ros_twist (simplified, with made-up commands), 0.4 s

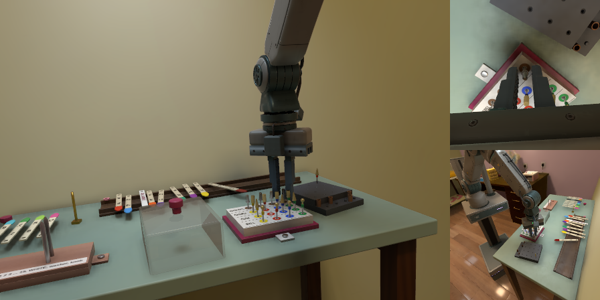R 595 171 46, 0 0 -100, -34 -94 0, 16. Camera -25 176 232, 97 16 -16, 15 -99 -8

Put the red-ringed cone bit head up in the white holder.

twist: {linear: {x: 0.008, y: -0.005, z: 0.063}, angular: {x: 0.00, y: 0.00, z: 0.01}}
gripper: {position: 0.016}
